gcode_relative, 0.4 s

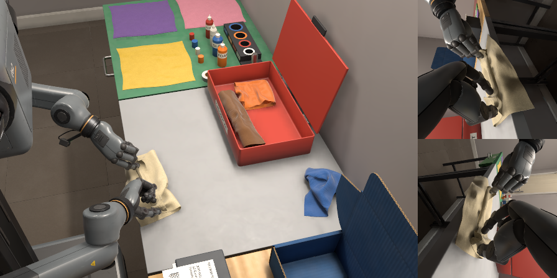R 360 -161 33, 70 6 -71, 3 99 11, 10, tips 17 28 123, 25 65 125, 6 44 70, -13 41 62. L 336 10 31, 70 8 -71, -23 97 -12, 11, tips 17 -27 124, 25 -66 125, 6 -45 71, -13 -40 62. Base. Camera 300 -844 971, 20 67 -72, 96 -28 1

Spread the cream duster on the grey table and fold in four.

T1 G91 G1 X0.9 Y-5.9 Z-0.1 A0.0 B0.0 C0.0 S19.9
T1 M100 (middle) 0.0 -0.5 2.9
T1 M100 (ring) 0.2 -1.0 2.8
T2 G91 G1 X-0.5 Y5.0 Z-0.2 A0.0 B0.0 C0.0 S19.8
T2 M100 (middle) 0.0 1.0 1.3
T2 M100 (ring) 0.1 -0.2 1.2
